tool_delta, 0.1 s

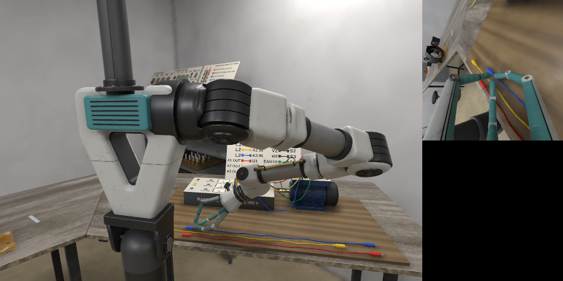R -67 523 890, -76 63 16, 61 78 -14, 10, tips 0 -12 198, 9 5 198, -10 6 198. Base. Camera 1461, -1 21 98, 100 3 0

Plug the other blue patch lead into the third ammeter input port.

R500509508500500500506t500497502i503502502m498501502 B500500500
